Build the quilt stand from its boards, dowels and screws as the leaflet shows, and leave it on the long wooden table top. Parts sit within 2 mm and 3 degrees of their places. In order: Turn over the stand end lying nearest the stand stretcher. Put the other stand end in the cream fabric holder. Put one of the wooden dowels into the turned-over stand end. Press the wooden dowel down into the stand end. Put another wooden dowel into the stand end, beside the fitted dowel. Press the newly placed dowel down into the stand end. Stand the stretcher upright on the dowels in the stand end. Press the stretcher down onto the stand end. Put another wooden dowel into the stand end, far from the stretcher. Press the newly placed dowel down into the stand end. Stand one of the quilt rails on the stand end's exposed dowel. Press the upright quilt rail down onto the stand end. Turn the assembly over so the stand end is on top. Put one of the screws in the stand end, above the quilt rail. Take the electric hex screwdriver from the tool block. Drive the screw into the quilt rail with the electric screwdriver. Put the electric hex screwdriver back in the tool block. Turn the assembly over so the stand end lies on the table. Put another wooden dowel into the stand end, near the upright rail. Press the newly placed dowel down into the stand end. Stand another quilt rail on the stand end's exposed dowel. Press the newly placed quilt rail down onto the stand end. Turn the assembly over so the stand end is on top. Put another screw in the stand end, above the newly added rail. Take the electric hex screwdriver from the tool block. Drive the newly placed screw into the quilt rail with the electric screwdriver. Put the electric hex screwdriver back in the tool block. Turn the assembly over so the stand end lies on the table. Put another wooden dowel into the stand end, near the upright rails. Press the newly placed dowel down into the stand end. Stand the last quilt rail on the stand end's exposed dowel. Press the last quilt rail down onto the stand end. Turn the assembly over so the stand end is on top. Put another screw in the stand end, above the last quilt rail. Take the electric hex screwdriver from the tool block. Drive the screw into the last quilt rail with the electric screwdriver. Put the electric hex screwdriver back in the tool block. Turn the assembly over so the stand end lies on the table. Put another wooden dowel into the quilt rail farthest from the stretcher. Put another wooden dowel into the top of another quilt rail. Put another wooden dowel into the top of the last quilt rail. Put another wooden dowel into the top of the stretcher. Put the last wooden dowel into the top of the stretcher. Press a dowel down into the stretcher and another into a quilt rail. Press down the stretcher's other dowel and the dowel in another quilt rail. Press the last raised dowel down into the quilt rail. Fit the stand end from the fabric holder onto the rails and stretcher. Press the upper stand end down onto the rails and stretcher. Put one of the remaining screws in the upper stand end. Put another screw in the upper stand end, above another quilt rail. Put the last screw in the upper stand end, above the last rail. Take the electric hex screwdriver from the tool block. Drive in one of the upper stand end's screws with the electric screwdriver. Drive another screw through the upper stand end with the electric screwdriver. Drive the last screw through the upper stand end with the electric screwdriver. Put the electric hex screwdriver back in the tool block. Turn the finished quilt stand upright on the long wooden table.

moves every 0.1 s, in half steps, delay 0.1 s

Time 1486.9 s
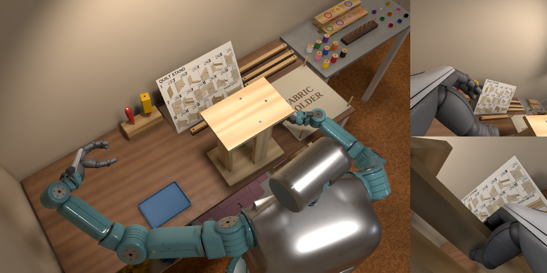C559 R563837472416515448448502585011t509533623i519559625m503560626e662829420 L421769397585530543550479416064t515493624i521414625m504414625e446788326

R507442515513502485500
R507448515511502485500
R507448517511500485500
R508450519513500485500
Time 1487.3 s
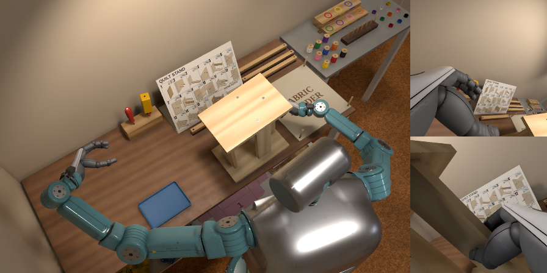C559 R564829475419529450448501585011t509533623i519559625m503560626e666820426 L421769397585530543550479416064t515493624i521414625m504414625e446788326

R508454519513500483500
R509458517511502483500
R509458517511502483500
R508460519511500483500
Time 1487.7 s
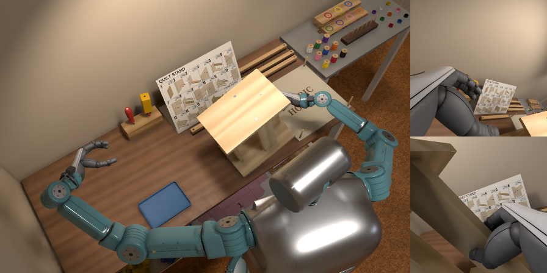C559 R565823478423543453448501585011t509534623i519559625m503560626e668812431 L421769397585530543550479416064t515493624i521414625m504414625e446788326

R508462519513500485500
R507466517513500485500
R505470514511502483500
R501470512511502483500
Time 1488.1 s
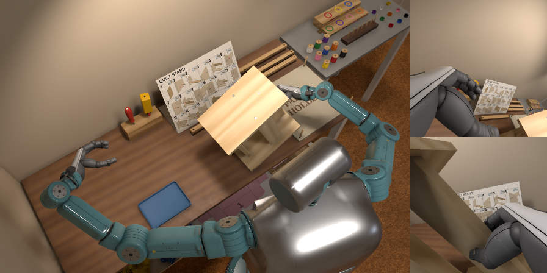C559 R566818481430556456448501585011t509534623i519559625m504561626e667806434 L421769397585530543550479416064t515493624i521414625m504414625e446788326

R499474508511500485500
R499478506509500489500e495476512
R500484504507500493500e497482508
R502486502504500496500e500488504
